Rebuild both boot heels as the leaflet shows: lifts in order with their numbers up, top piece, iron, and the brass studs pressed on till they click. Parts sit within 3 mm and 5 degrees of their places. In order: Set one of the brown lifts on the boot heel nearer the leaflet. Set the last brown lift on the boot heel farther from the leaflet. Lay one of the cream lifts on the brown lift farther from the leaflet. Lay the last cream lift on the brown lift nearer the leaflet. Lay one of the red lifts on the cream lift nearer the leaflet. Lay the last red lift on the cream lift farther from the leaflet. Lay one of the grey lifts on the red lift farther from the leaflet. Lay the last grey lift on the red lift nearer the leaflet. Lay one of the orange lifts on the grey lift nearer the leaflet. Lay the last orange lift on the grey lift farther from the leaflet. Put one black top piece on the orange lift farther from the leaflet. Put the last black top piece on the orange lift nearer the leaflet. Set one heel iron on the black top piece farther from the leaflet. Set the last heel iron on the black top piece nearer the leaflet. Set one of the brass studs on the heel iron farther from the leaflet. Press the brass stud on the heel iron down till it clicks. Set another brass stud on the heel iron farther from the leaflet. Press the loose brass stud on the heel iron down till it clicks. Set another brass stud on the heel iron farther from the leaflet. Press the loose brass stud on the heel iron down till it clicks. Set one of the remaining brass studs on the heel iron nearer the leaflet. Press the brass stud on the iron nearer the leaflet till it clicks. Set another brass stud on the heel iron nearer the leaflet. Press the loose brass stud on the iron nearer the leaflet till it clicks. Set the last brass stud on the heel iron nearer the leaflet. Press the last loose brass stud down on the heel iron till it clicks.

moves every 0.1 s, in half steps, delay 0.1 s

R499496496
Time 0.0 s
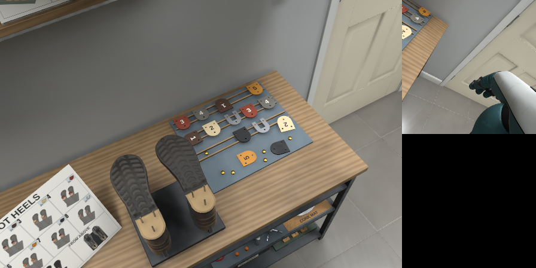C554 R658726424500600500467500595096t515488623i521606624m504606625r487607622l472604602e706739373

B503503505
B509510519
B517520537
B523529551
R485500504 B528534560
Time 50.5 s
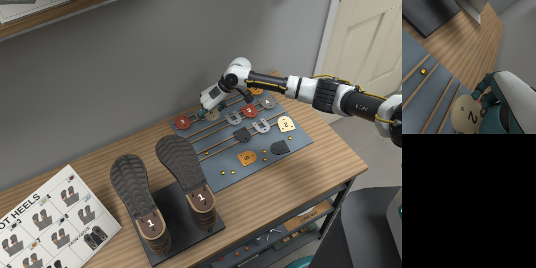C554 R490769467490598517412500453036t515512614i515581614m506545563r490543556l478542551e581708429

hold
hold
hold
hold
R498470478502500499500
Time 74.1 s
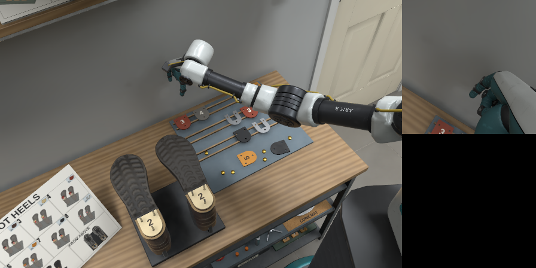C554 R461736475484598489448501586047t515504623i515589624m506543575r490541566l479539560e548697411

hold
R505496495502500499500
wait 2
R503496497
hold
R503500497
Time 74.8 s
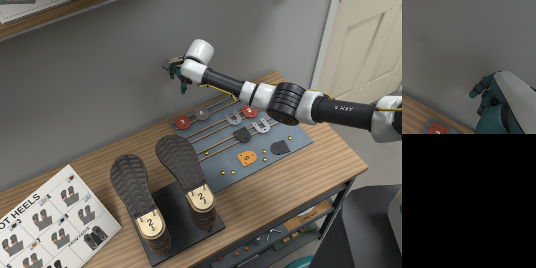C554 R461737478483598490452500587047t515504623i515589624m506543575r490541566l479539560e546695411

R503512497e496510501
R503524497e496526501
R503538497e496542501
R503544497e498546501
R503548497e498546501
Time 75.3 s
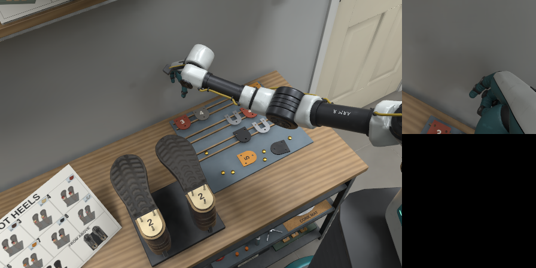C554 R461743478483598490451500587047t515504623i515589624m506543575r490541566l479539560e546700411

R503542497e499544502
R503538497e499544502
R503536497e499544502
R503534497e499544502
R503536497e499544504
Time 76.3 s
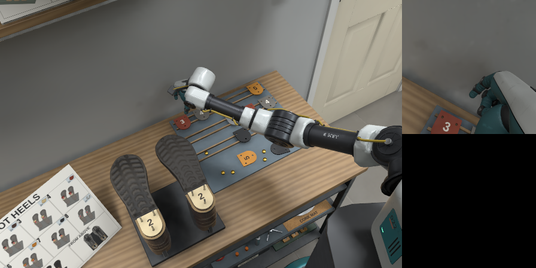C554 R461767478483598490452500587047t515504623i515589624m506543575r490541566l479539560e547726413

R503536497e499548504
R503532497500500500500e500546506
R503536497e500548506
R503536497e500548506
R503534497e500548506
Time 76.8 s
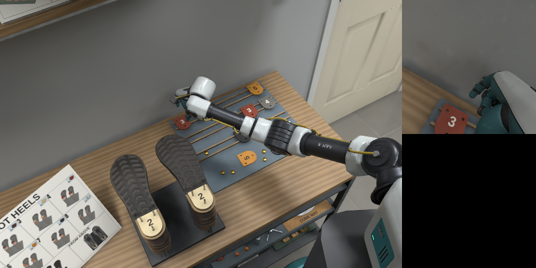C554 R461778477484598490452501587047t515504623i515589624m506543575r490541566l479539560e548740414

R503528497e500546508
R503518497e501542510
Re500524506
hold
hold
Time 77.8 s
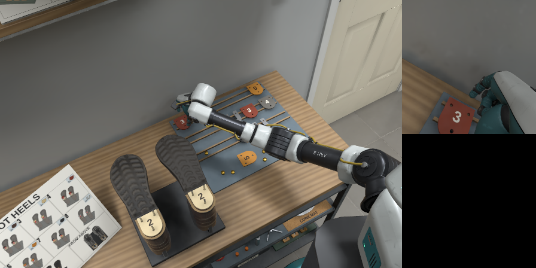C554 R461784477483598490452501587047t515504623i515589624m506543575r490541566l479539560e549751417

R497530490
R499534490502500501500
R500526494
R501518498
R501512498
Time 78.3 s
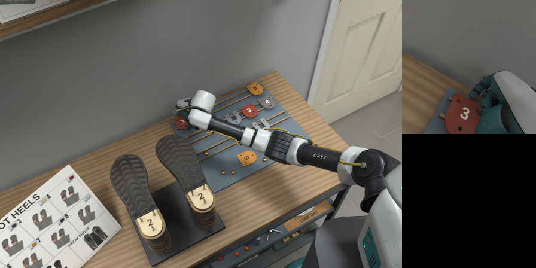C554 R460791476482598492452499588047t515504623i515589624m506543575r490541566l479539560e549753415

R501504498
hold
hold
hold
hold
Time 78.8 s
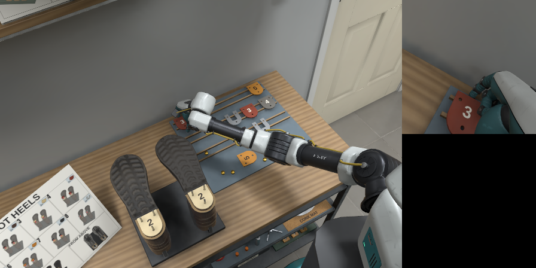C554 R460792476482598492452499588048t515504623i515589624m506543575r490541566l479539560e548753414

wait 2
Rt501502497i500495493
Rt500505493
R503500497t500505497i500499500r500500499l500500499
Rt500505503i501496504m500500498r500500498l500500498
Rt501508505i501489504m500500497r500500497l501500497
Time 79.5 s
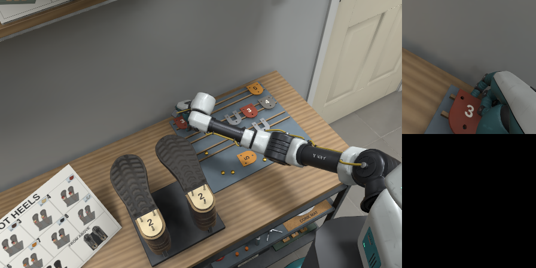C554 R460793476483598492452499588044t515507619i515588619m506543575r490541566l479539560e548754414

Rt501509503i501487501m500500497r500500497
Rt501510500i501487497m500500497r500500497l501501497
R503498497t500511498i501488497m500500497r500500497
R503494497m500500497r500500497l500500498
R503486497t500512498i501490499m500500497r500500497l500500498
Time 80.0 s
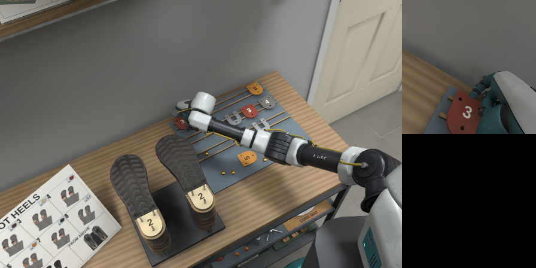C554 R460793476483598492452499588043t516507623i515585622m506544570r490541562l479540556e548753414

R504478499
R504470499t500509498m500500497r499501497l500501498
R503468497
R501470498m500500497l500501498
R501478498
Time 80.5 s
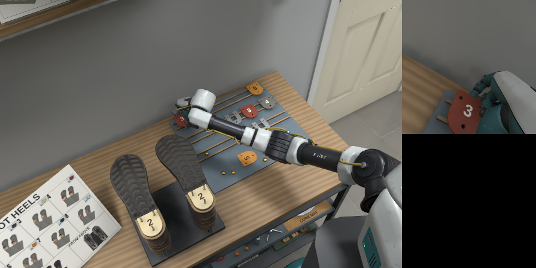C554 R460788476482598492452499588041t516509622i516587621m506544566r490541558l479541553e549753415

Rm500501498r500501499l500501499
hold
hold
R503494497 B498501500
B488504501
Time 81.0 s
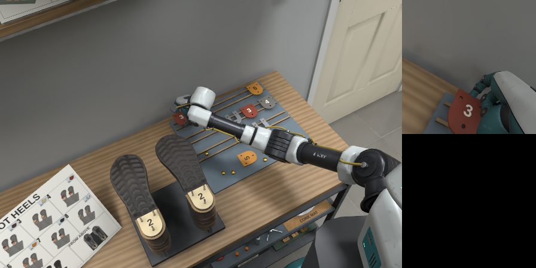C554 R460786476483598492452499588042t516509622i516587621m506545563r490542556l478542551e549752416

B474508502
B462511503
B458512503
B464510503
B479506502
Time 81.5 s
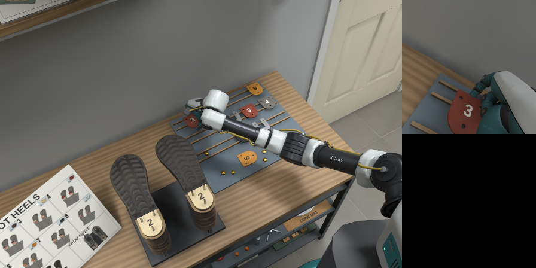C554 R474785471482598492451498587042t516509622i516587621m506545563r490542556l478542551e564753412

hold
hold
hold
hold
hold
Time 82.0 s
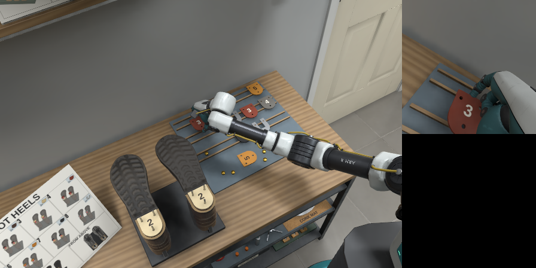C554 R477787470483598491451499587042t516509622i516587621m506545563r490542556l478542551e567752409

hold
hold
hold
R499498498
hold
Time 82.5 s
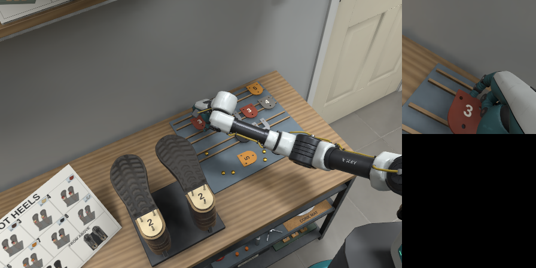C554 R478786469483598492451499587042t516509622i516587621m506545563r490542556l478542551e567752410

R505490497
R507464494
R510434491
R509404479
R505384465
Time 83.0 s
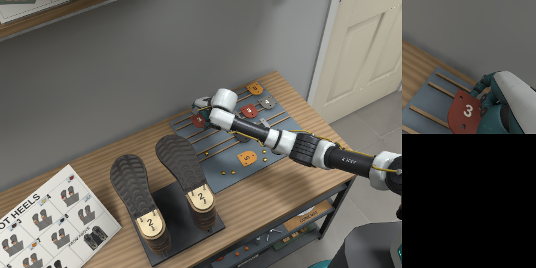C554 R479780469482598492451499587042t516509622i516587621m506545563r490542556l478542551e568751411

R498378447499502498500
R493384436
R488390423
R486396417
R482402408499500498500
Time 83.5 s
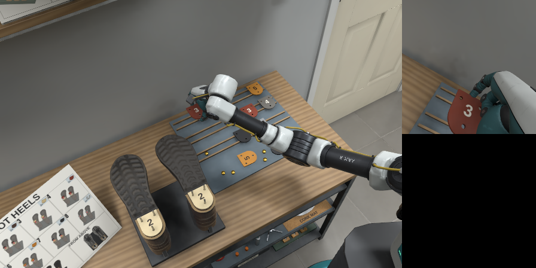C554 R478751455483598492452499588042t516509622i516587621m506545563r490542556l478542551e561746408

R480410402
R479418396
R480424394
R479430388499502498500
R478438386
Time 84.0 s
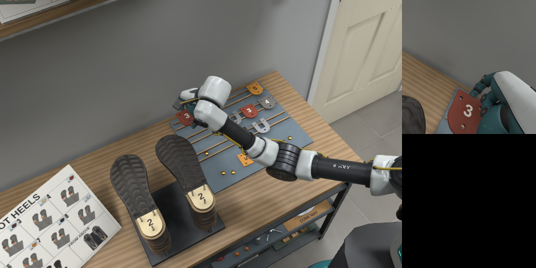C554 R472729430484598492452499588042t516509622i516587621m506545563r490542556l478542551e545737390

R477448382
R478452378
R480462375
R481472375
R485486372499502498500
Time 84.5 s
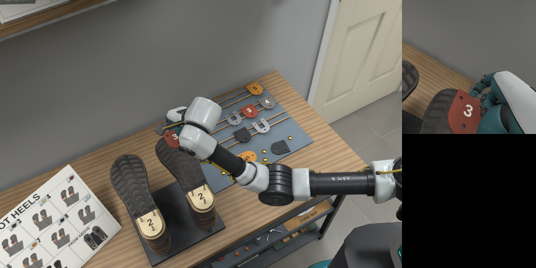C554 R466716399484598492453500588042t516509622i516587621m506545563r490542556l478542551e536728366

R486494369
R489508371
R494520373500500500500
R498536381
R503544392
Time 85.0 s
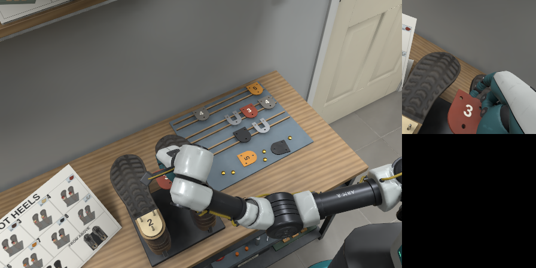C554 R463717366485599492454500589042t516509622i516587621m506545563r490542556l478542551e537726343

R505544418499500498500
R506534445
R504518470
R505506486
hold
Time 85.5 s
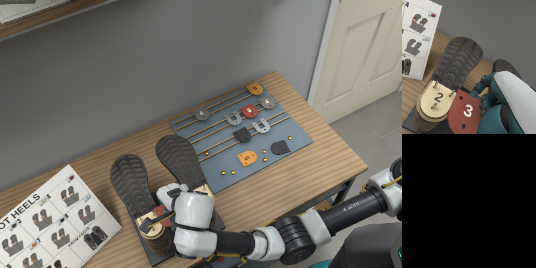C554 R463727347486599492454500589042t516509622i516587621m506545563r490542556l478542551e542731330

hold
hold
R479500497
R454504498
R442506501501502502500
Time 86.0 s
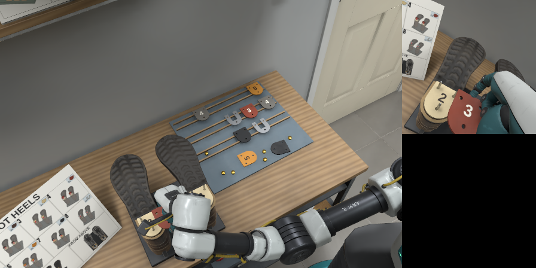C554 R460727346486599492454501589042t516509622i516587621m506545563r490542556l478542551e542730331

R447506502
R463510499
R479514497
R491516498
R498514499
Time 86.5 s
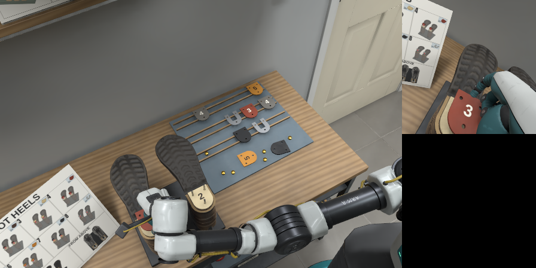C554 R449731347486599492455500589042t516509622i516587621m506545563r490542556l478542551e539721334

R502514499500500500500
R501516498501500498500
R501520498506500490500
R501522496510500483500
R501512498
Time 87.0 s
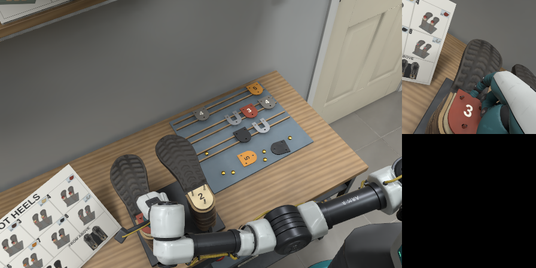C554 R449737347490599495455500589042t516509622i516587621m506545563r490542556l478542551e539722334

hold
hold
hold
hold
Rt498507500i500491500r500501499
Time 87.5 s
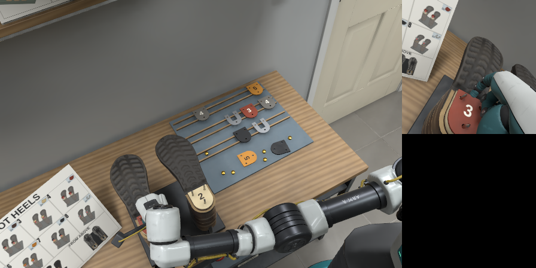C554 R449738347494600497455500589042t516509622i516587621m506545563r490542556l478542551e538719334

R503494497t500502500i500497500r500501500
R503490497t501500501i500501502r500499500
R503486497t502498502i501503504r500499500
R504482499t499499501
R504476499t501499501i500500502
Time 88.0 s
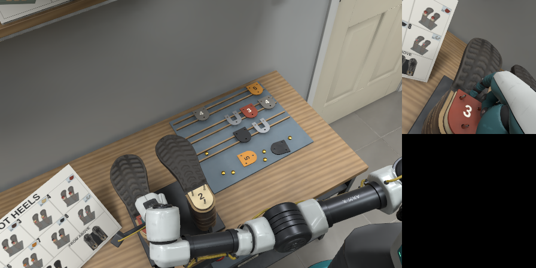C554 R449737347494600497455500589046t516507623i516590625m506545563r490542556l478542551e538718334

R504466499t500498501i499500501m500499505r500499504l500500502
R504460499t500497501i499501500m500500506l500499503
R504466499m500500506r500499507
R504478499t500498500m500500506l501498505
Rt500499500m500499505r500500504l501499503
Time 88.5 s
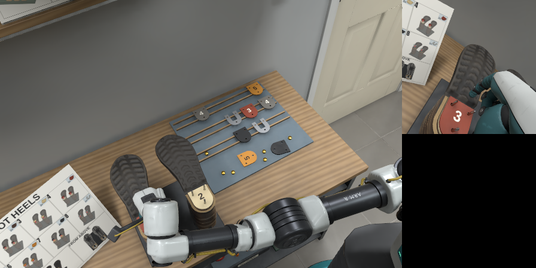C554 R449729347494600497455500589049t515504624i515591625m506544570r490540562l478541554e538712334

Rt500499500r500500502l500500503
Rr500500502l500500502
Rm500500501
R503496497
Rl500500501
hold
B498498499
Rl501499500 B493492495
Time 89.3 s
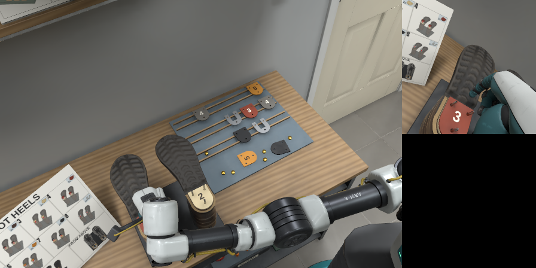C554 R449729347494600497455500589050t515503624i515591625m506543574r490540566l478540559e537711334

B486484491
R508494506500500500500 B479477486
B473471482
R508496506 B470467480
B468465479
